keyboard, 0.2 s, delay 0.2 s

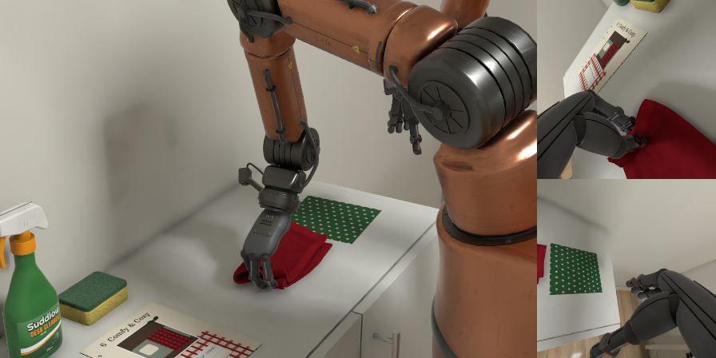R 220 526 1358, 0 100 0, -24 0 97, 81, tips 13 -10 103, 18 89 104, 3 90 105, -11 90 102. L -15 712 1222, 7 99 11, 47 -13 87, 1, tips 13 -26 105, 20 -39 105, 7 -40 106, -10 -39 103. Camera 726, 0 40 91, 100 0 0

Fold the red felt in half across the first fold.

L> r4 s1 x1
